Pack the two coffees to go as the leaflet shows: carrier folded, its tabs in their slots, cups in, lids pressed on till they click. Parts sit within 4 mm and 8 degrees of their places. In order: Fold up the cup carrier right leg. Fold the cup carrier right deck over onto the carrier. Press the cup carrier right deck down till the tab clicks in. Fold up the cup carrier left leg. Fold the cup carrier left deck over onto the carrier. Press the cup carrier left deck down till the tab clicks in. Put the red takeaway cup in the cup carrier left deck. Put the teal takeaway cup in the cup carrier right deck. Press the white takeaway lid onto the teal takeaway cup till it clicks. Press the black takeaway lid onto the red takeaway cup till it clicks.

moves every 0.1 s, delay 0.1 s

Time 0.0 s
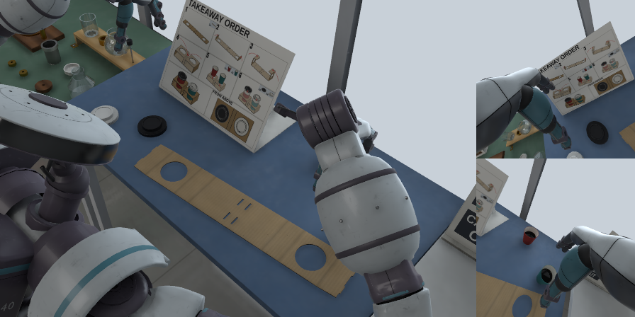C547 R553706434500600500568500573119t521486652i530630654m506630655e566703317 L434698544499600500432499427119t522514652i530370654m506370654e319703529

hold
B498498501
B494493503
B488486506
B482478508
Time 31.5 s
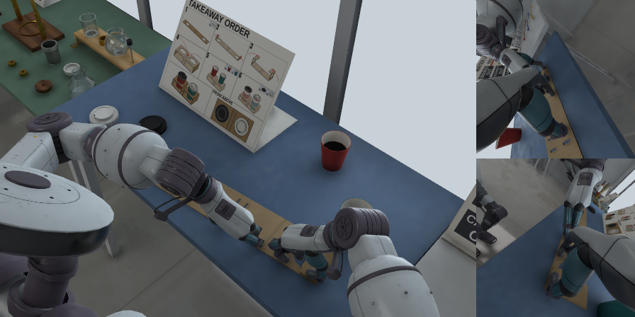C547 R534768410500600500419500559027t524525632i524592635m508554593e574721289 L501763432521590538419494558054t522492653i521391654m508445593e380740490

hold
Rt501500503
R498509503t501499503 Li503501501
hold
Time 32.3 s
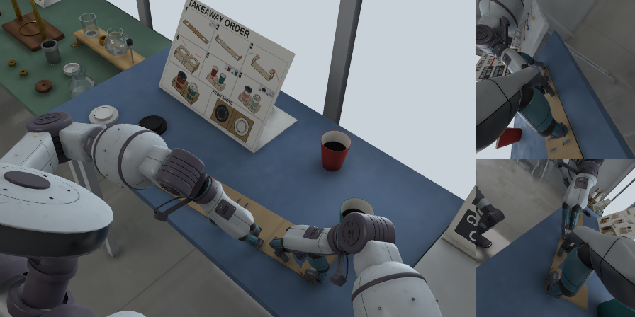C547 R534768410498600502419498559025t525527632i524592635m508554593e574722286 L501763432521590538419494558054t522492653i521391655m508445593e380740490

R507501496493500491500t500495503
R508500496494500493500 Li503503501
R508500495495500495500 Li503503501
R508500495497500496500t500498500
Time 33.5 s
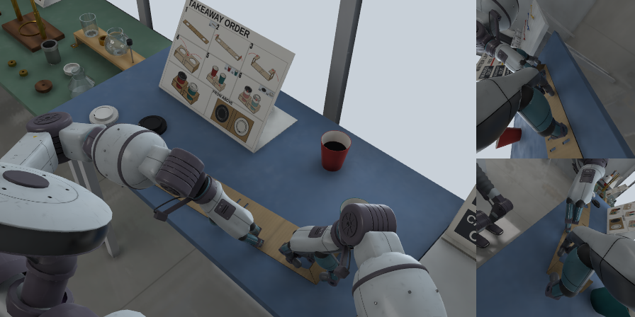C547 R541764405510599494420512558029t525524633i524592635m509555588e575718287 L501763432521590538419494558055t522492653i521390654m508445593e380740490

R508493495506501511500m500499506
R506487496508501513500m500499506
R504484498510500515500t499496505i499504505m500498505e495494481
R503485500511500515500t497493511i498504508m500499500
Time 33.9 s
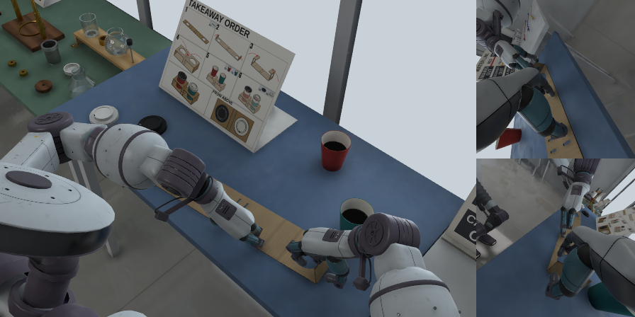C547 R543760403495600504419494559029t524524633i524592636m509554595e573717280 L501763432521590538419494558053t522492653i521392654m508445593e380740490

R505488500511500516500t496491515i497509514m500500498
R508492500512500516500t498493513i498506513
R509495500512500516500t502491509i499510510
R508497500511500516500t502488505i500511505
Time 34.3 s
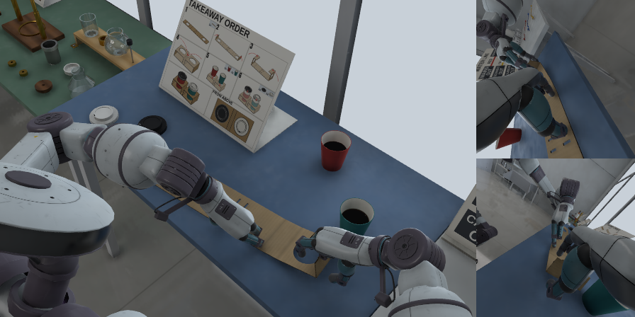C547 R544755404473594520423467555044t521514650i521603652m509554594e571717273 L501763432521590538419494558054t522492653i521392654m508445593e380740490

R506499503511501516500t500488502i500512501 Li503505501
R503501506512501516500t501488500i500511500
R501502506509500513500t501488500i500511500
R501502504505500507500t499489499i500511499
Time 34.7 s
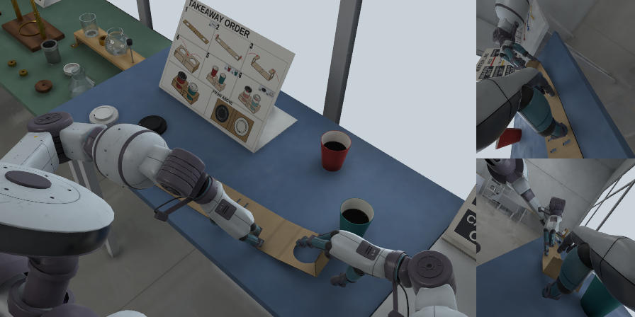C547 R545753406453582534434442548066t523499653i521618655m509554593e569721270 L501763432521590538419494558054t522492653i521392654m508445593e380740490

Rt498491499i500508499
hold
hold
R496499505504501506500 L499501502i504506501
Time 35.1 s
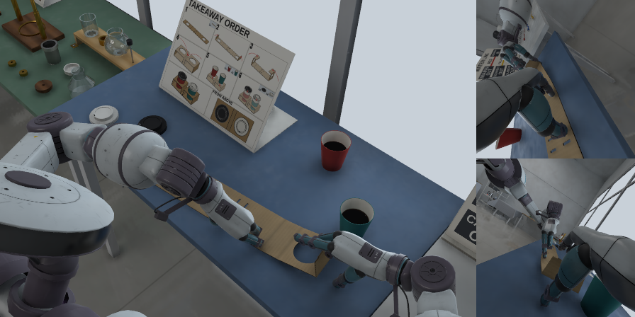C547 R545753406451579536436439547082t521488652i521627654m509554593e569722270 L501763432521590538419494558054t522492653i521392655m508445593e380740490

R491497508507501510500 L500495501
R489500509506501508500 L505492497
R490501508e498512503 L510492492501499502500i499500500
R491502506501500501500e498513504 L511494489i497496499
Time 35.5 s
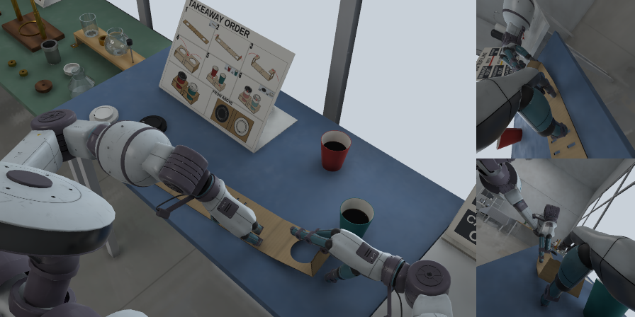C547 R541752410444571542443430543082t521488652i521627654m509554593e568727271 L503760431518590539419492558051t522492653i525397655m508445593e386738490

R492501506e499511504 L509497491500498500500i497495499
R492498506e499509503 L505503495500499500500
R493495506e499508504 L502509499i499498500
R493492505499500498500e501500504 L500512500
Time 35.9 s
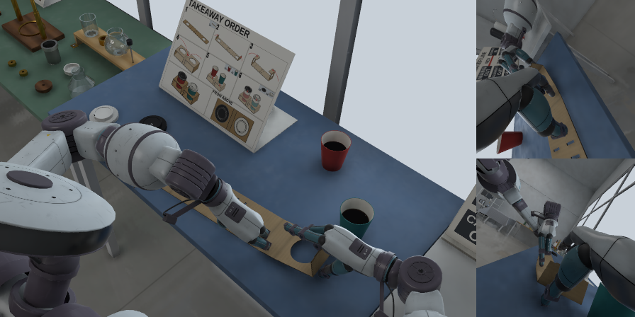C547 R538752412444571542443430543082t521488652i521627654m509554593e568730272 L505761428517590539418491556053t522492653i522393655m508445593e390738490

R492489506497500496500 L500512500
R488484509494500493500 L500509500
R484480513494500492500
R483477514496500495500t501502501
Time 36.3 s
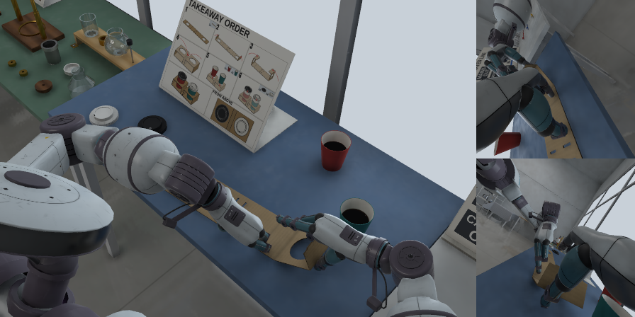C547 R534746415449578537438437546084t521486652i521627654m509554593e569729275 L505763428519590539418493557053t522492653i520393654m508445593e389740489

R482477514 Li502498500
R480478516t501503501
R477481518t501503501e505500518 Li503498500
R476487519e505500519 Li503497501
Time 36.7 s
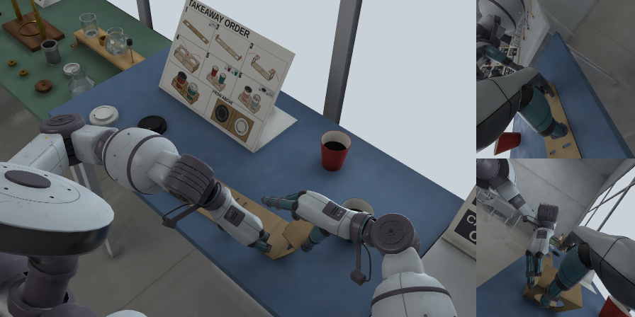C547 R525737421452580535436440548082t521488652i521627654m509554593e571728282 L505763428519590539418493557053t522492653i520393654m508445593e388741489

R475491520e505501521
R476497520e504504521 Li503497501
R478500518e502506520
R486501511 Li504497500
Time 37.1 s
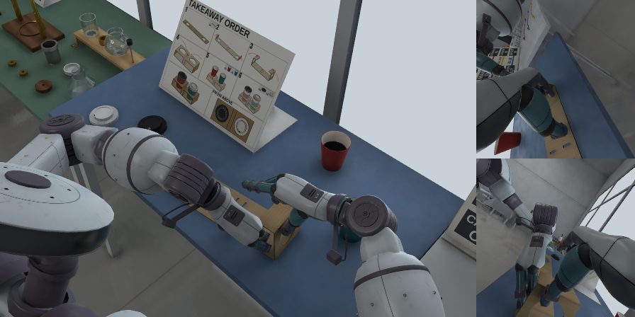C547 R515733429451580535436440548082t522488652i521627654m509554593e573728291 L505763428519590539418493557053t522492653i520393655m508445593e388741489

R498501502 L500507501
R514499489 Li504497500
R526498478 L500505500i504497501
R533503471499500499500 L500499500i504497501
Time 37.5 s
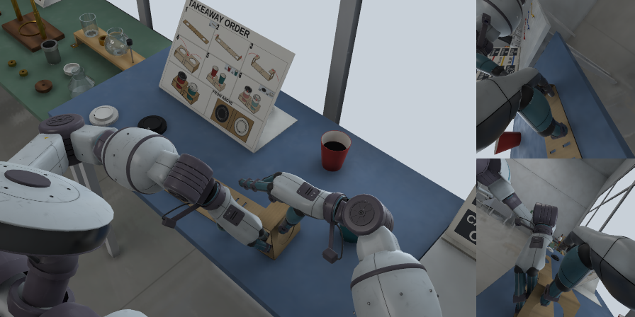C547 R517733426452580536436440548081t522489653i521627654m509554593e573728289 L505763428520590538418494557054t522492653i521392654m508445593e388741489

R535509468499500498500t500504501i500498501e495486467 L500492501
R536514467498500497500t500507501i500495501 L499483507498500505500
R536515466497500496500t500510501i501491501 L495477514495500506500i499500500
R537510466495500494500t499510500i500490500 L489482528493500506500i497502499
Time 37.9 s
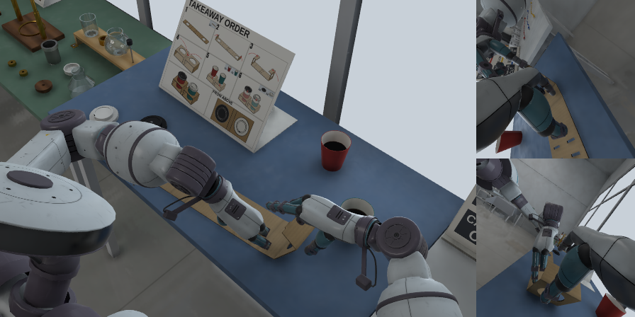C547 R533738412455582534434443549071t522496654i521621655m509554593e570723274 L504757431515592536418491557055t522492653i524389655m508445593e389736491

R536503467493499492500t499510500i500490500 L483491540492500506500
R530504474493499493500t500509500i500490500e497484485 L480498547492500506500i498502500e462490505
R523510482495500495500t500509500i500495500e498489490 L480500548492500506500e464490503
R520514485496500496500t500502500i500496500e498493494 L481500548493500506500
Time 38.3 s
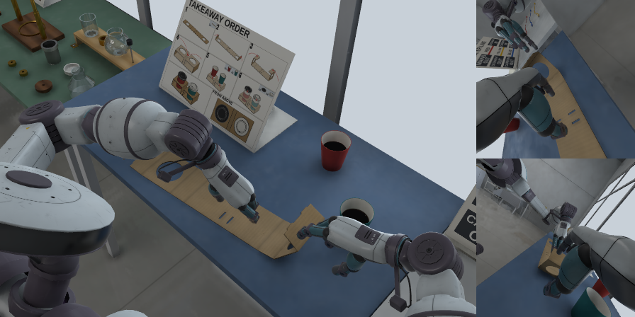C547 R545740402462588529429453553055t521506654i522609655m509554593e569717268 L497755446508596526419491558054t522493653i522391655m508445593e378733492

R520516486496500496500t500501500i500496500 L481501547493500506500
R517521487495500494500t500501500 L480502547493500506500
R513527490494499493500 L481504545492500506500
R504525497495499493500 L486513536493500507500
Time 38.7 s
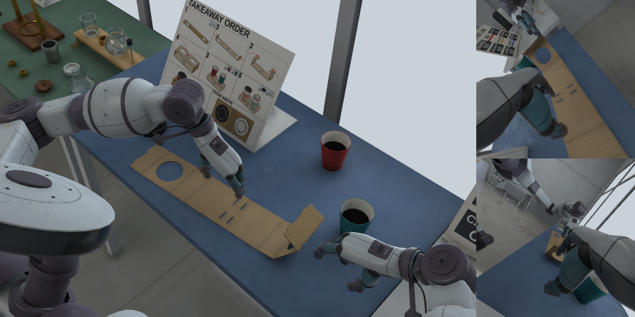C547 R553748396469592523426461555050t521509654i522605655m509554593e568715264 L488755465500599516420491559054t522493653i521392655m508445593e365730492

R495519504495500494500t500500499i500498500m500500499 L492523524493499507500
R489513508497500496500t500507500i500491500m500500497 L497523511495499505500
R489508509t500500499i500501500m500500499 L499516504497500503500
R492504506t500501500i500503500m500500501 L499508500
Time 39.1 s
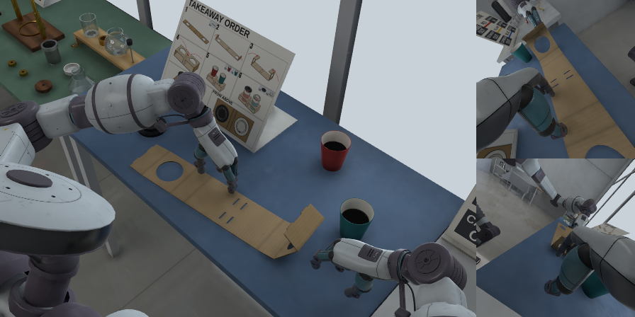C547 R551756397475595518424469557044t521513653i522600655m509554592e568717266 L485762474493600506420491560054t522493653i521392655m508445593e362733492

Rt500498500
L500507500i501500500
hold
R498501501t500498500i500502500
R486502507502501503500t500497500i500504500
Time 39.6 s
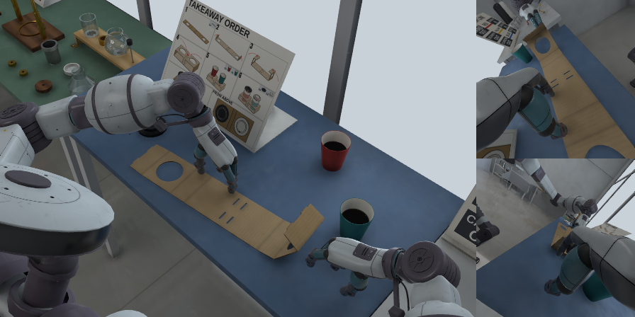C547 R550756398475595518424469557048t521511653i522605655m509554593e568718268 L485763474494600504420492560054t522493653i521392655m508445593e362734491

R474502513504502505500t500497500
R473497515505502506500e500503502
R478491515505501507500e501503504
R480490516506500507500e502505508
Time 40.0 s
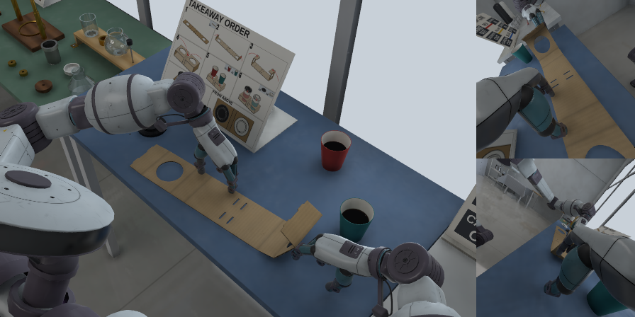C547 R540755403469592524427461556052t521508653i521608655m509554593e569720269 L485763474494600504420492560054t522493653i521392654m508445593e362734491

R480494517506500507500e502509509
R479498518506500507500 Li501499500
R478502518506500508500
R478507518505500508500
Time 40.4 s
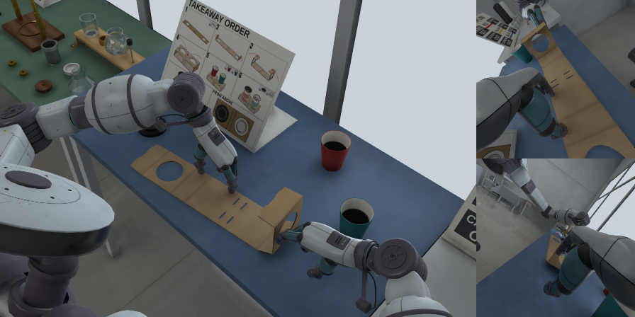C547 R531753410461587530431451553052t521508653i522608655m509554593e569723272 L485763474494600504420492560054t522493653i521392654m508445593e362734491

R479510518505500507500
R481510516504500505500
R483509514
R486506512501500501500
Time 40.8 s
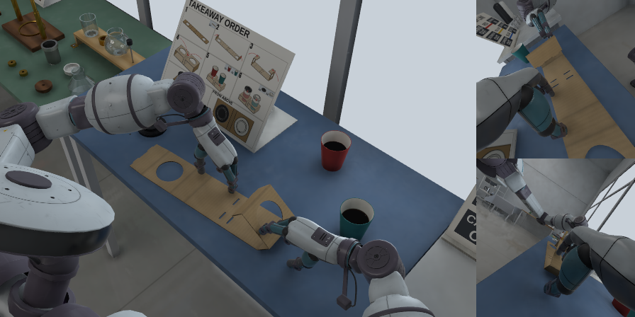C547 R522756417453581535436441549052t521508653i522608655m509554593e569731277 L485763474494600504420492560054t522493653i521392654m508445593e362734491

R487503511i500500499e502503509 Li501499501
R489500510e502501508
R489498509500501499500t500498500
R490495509498501497500
